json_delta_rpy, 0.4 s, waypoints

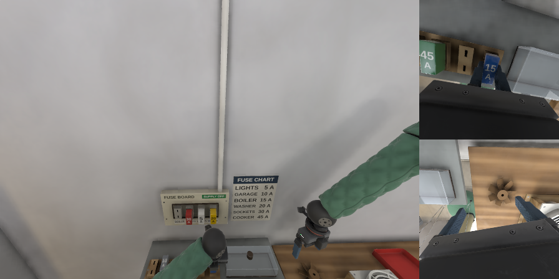R 413 -527 1024, 0 0 -100, 0 -100 0, 110. L 516 -147 939, 20 -5 -98, -24 -97 0, 24. Camera 151 -32 1667, 90 -25 -35, -27 -96 0

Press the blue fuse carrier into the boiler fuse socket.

{"right": {"position": {"x": 0.0, "y": 0.1, "z": 0.0}, "rotation": {"roll": 0.0, "pitch": 0.1, "yaw": 0.0}}, "left": {"position": {"x": 0.4, "y": 0.8, "z": 19.9}, "rotation": {"roll": -0.2, "pitch": -0.9, "yaw": 0.0}, "grip": 0.00}}
